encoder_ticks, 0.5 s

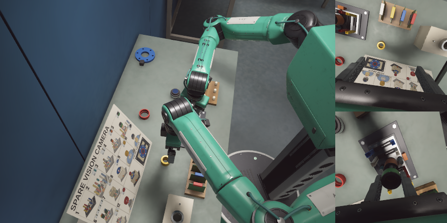R joints 43 49 -61 122 61 -98 13, 452 -219 144, 0 0 -100, -77 64 0, 39. L joints 91 15 -95 89 -89 85 -126, 589 -15 277, 1 0 -100, 34 94 1, 110. Torso joints 802. Base. Camera 724 383 1115, -14 -54 -83, -98 21 3
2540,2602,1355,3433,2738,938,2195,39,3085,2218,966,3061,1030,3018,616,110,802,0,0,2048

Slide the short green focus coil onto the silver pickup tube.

2514,2596,1338,3406,2702,974,2181,29,3085,2218,966,3061,1030,3018,616,110,802,0,0,2048
